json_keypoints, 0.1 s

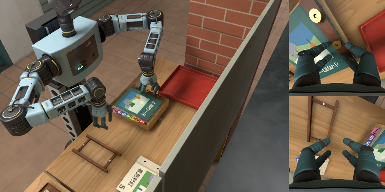R 377 -195 153, 0 0 -100, -32 95 0, 30, tips 19 -23 131, 19 23 131, -19 23 131, -19 -24 131. L 414 128 93, 0 0 -100, 57 82 0, 37, tips 19 27 131, 19 -26 131, -19 -22 130, -19 22 131. Base. Camera 955 -671 1048, -41 57 -71, 84 54 -5
{"right": {"points": [376.6, -195.0, 273.3, 385.1, -218.5, 153.3, 369.1, -171.3, 153.3], "thumb": [18.6, -23.1, 130.9], "index": [18.6, 22.9, 131.1], "middle": [-18.6, 22.9, 131.1], "ring": [-18.6, -23.6, 131.2]}, "left": {"points": [413.9, 128.1, 212.9, 430.2, 151.3, 92.8, 397.7, 104.5, 92.9], "thumb": [18.7, 26.7, 131.0], "index": [18.6, -26.5, 130.7], "middle": [-18.6, -21.7, 130.4], "ring": [-18.6, 22.2, 130.6]}, "base": [0.0, 0.0, 0.000]}

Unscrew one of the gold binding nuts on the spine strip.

{"right": {"points": [376.4, -194.9, 273.3, 385.0, -218.5, 153.4, 369.0, -171.2, 153.3], "thumb": [18.6, -23.3, 130.6], "index": [18.6, 22.8, 131.1], "middle": [-18.6, 22.7, 131.1], "ring": [-18.6, -23.7, 130.5]}, "left": {"points": [405.0, 121.3, 213.4, 430.3, 130.8, 93.3, 379.1, 111.5, 93.5], "thumb": [18.9, 25.6, 131.4], "index": [18.6, -25.5, 131.3], "middle": [-18.6, -24.5, 130.9], "ring": [-18.6, 23.9, 130.9]}, "base": [0.1, 0.1, 0.000]}
